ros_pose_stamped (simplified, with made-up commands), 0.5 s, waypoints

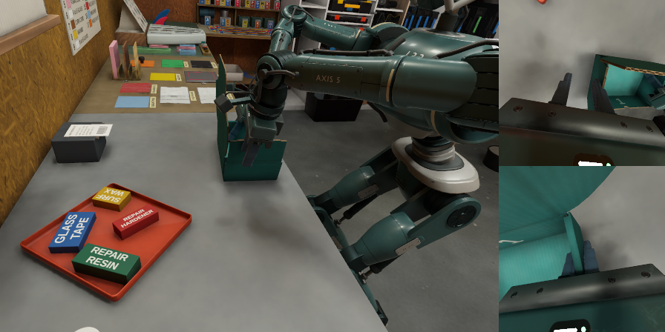R 531 -96 22, 49 5 -87, 6 -100 -3, 9. L 506 190 128, 16 -22 -96, 1 -97 23, 35. Base. Camera 575 746 460, -11 -83 -54, -99 8 9
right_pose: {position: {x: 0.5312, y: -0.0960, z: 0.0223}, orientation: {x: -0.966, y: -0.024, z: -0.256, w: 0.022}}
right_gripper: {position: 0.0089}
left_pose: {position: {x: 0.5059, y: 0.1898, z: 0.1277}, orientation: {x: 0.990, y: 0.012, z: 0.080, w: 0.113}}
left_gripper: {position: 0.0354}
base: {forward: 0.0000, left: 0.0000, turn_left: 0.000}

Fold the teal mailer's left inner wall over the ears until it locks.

right_pose: {position: {x: 0.5318, y: -0.0955, z: 0.0112}, orientation: {x: -0.963, y: -0.019, z: -0.270, w: 0.023}}
right_gripper: {position: 0.0065}
left_pose: {position: {x: 0.5096, y: 0.1142, z: 0.1181}, orientation: {x: 0.996, y: 0.025, z: 0.087, w: -0.001}}
left_gripper: {position: 0.0952}
